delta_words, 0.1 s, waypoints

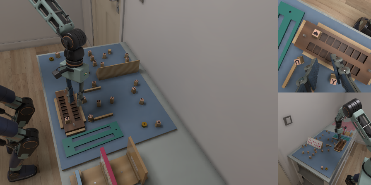R -206 684 583, -6 98 -17, -93 1 37, 31. Base. Camera 781, 8 72 69, 99 -11 0

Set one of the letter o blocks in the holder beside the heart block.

R right 24 down 1 away 84 tipaway 5 ccw 53 tipleft 1 B500500500
